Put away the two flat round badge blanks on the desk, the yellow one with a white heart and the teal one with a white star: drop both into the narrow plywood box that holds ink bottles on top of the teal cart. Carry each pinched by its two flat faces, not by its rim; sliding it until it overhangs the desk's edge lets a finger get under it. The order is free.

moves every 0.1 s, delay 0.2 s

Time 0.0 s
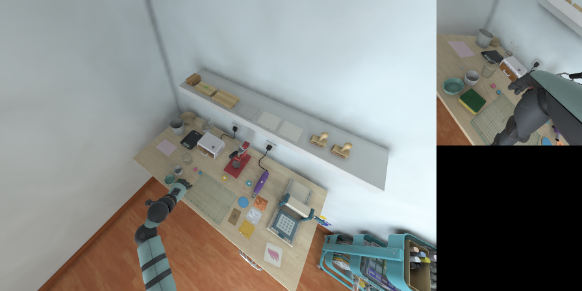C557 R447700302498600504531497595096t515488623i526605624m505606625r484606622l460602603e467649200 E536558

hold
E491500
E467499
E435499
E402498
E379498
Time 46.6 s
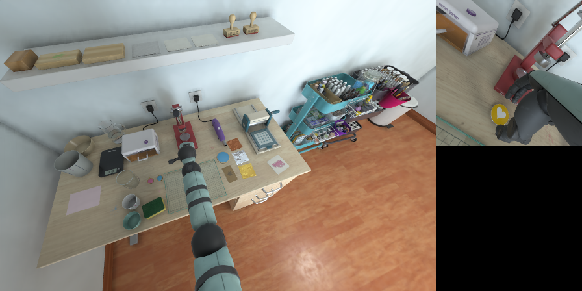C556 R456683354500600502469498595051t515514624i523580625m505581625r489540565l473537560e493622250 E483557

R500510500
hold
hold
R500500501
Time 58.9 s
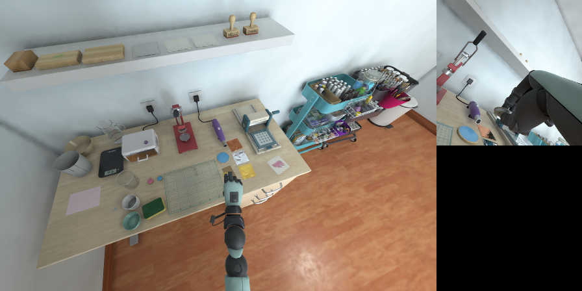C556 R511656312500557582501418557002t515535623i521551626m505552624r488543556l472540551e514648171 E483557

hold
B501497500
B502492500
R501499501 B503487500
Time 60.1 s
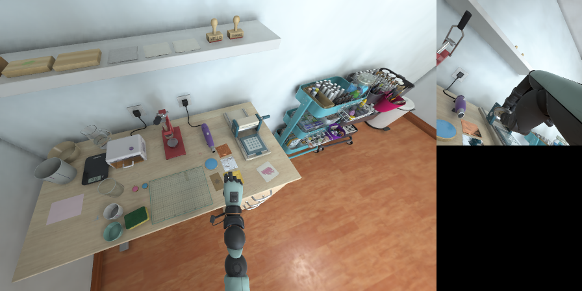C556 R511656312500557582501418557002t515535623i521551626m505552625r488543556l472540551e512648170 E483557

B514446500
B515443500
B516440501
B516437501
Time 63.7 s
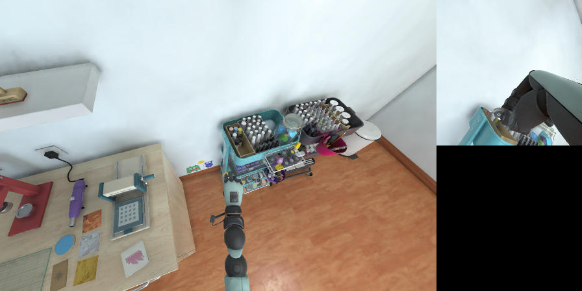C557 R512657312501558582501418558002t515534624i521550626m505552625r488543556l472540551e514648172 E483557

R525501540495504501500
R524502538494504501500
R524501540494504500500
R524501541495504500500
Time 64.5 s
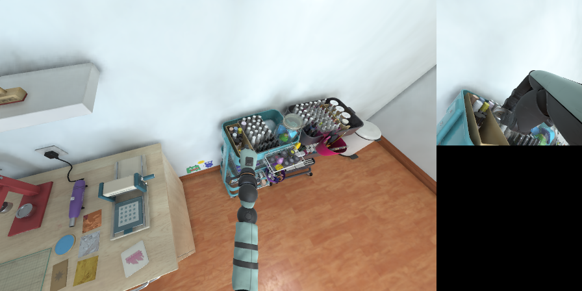C556 R534659348509570571510428569002t515534624i521550626m505552625r488543556l472540551e518646208 E483557

R508517517494501501500
R503521510494501501500
R501521508495500500500
R500512504497500500500
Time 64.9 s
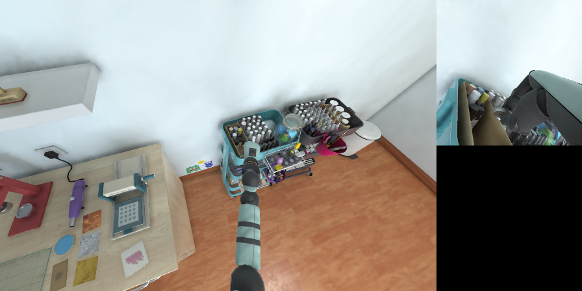C556 R540666359510576564513435575002t515534624i521550626m505552625r488543556l472540551e520642223 E483557

R501503501
hold
hold
Rt502507498i499493497m500499499
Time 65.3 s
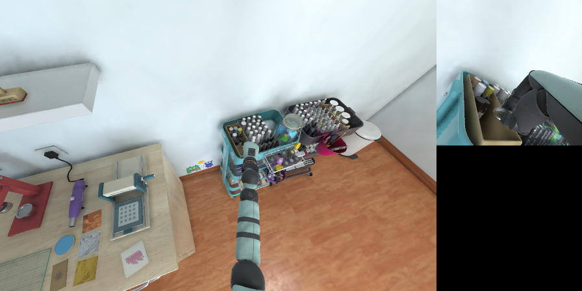C556 R540671360510579561513438578002t515534624i521550626m505552625r488543556l472540551e521640226 E483557

R500499500t501502500i500498500m500499500
Rt500499500i500501500m500501500
R500498500
Rt500499500i500501500m500501500
R500499500i500501500m500501500
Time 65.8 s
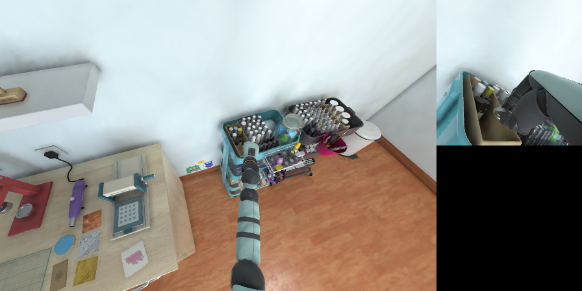C556 R540670360510579561513438578004t515533624i521551626m505553625r488543556l472540551e521640226 E483557

R500498500t500497500i500503500m500503500
R500495499t500493500i501508500m500509500r500499503l500499502
R499484493503500499500t500490500i501514501m500512500r500499505l501498505
R498472486506500499500t500488500i501512499m500514500r500499505l501497506
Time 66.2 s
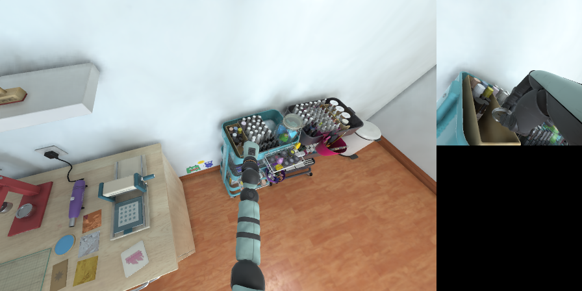C556 R540669361510579561513438578007t515532624i521553626m505554625r488543556l472540551e521640226 E483557

R495471476508500499500t500488500i501515499m500513500r500499505l500498505
R492475467508499499500t500488500i501513499m500512500r500499505l500500504
R488482458508499499500t500489500i501513500m500511500r500499504
R487488453508499499500t500494500r500499503
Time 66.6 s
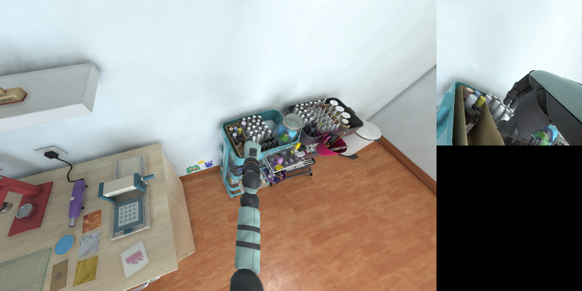C556 R539659355512574567512432573034t515519624i522567625m505570625r488542561l473537556e520643218 E483557

R486491451508498499500t500498500r500499502l500500501
R485491450508498499500t500501500
R485491451507499499500t500502500i500501500
R486492455507499499500t500503500
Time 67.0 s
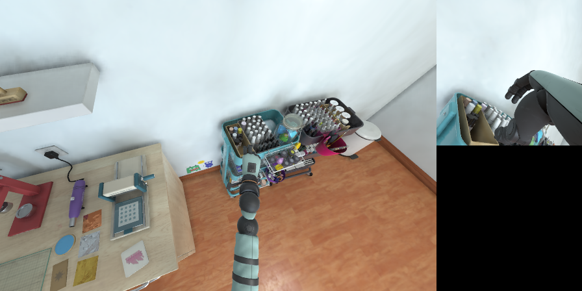C556 R533652335511565575510424564055t515510624i523579625m505580625r489541566l473538559e516648197 E483557

R492495473
R498499492
hold
hold
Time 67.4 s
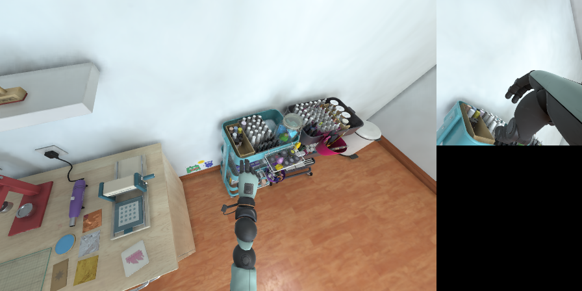C557 R528648317511558581508418557053t515512624i524580625m505581625r489540566l473537559e513648178 E483557

hold
R500500500
hold
hold
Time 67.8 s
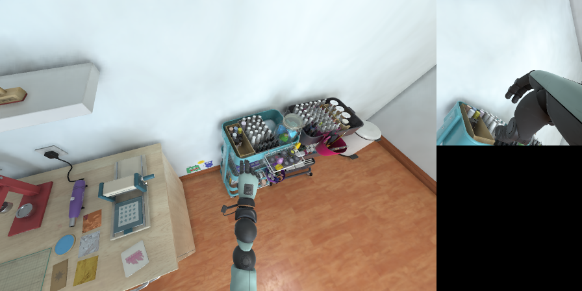C556 R528648317511558581508418557052t515513624i524580625m505581625r489540566l473537559e513649178 E483557

hold
hold
hold
hold
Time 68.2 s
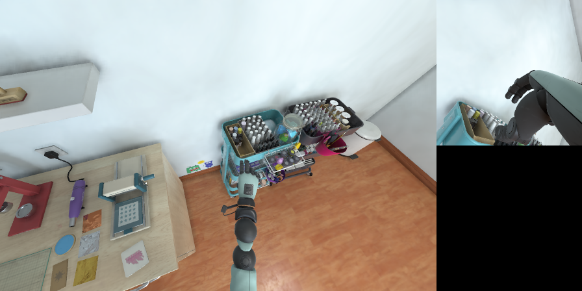C556 R528648317511558581508418557052t515513624i524580625m505581625r489540566l473537559e513649178 E483557

hold
hold
hold
hold
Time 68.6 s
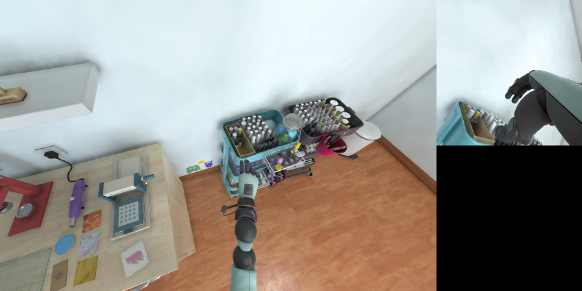C556 R528648317511558581508418557052t515513624i524580625m505581625r489540566l473537559e513649178 E483557

done
